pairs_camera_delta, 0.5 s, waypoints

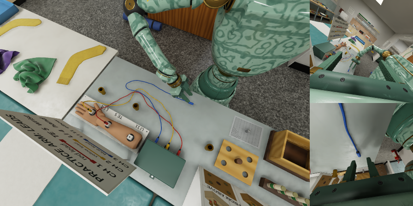R 181 -32 749, 63 54 56, 43 -84 33, 32. L 466 67 304, -91 -33 24, 32 -94 -10, 110. Base. Camera 737, -3 -38 -93

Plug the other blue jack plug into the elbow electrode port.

R: position x=+12 y=+26 z=+26 | L: position x=+0 y=+0 z=+0 | base forward=+0 left=+0 turn_left=+0.0
